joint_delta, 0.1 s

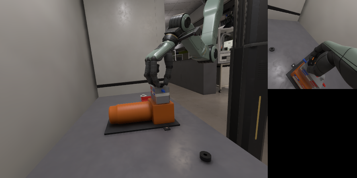R joints -56 14 105 -11 -84 16, 416 467 185, 0 0 -100, 79 62 0, 25, tips 20 34 149, 31 78 150, 8 78 150, -13 49 77. Torso joints 771. Camera 391 964 260, 27 -94 -19, -96 -26 -10

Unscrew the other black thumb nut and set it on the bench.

R469509487419471625495t500504500i500497500m501495500r500500503
